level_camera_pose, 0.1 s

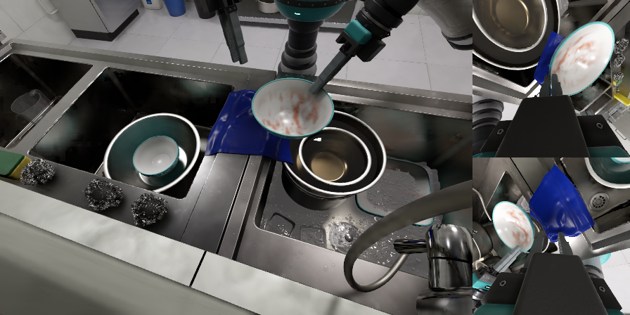R -22 302 449, 20 92 -34, -47 39 79, 28. L 148 349 384, -48 88 -6, -70 -42 -57, 2. Camera 727, -8 85 52, 100 9 0
R495576362520592466453539579028 L537587346452588494430458443002

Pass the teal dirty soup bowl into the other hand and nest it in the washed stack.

L530587347452588501422458453000
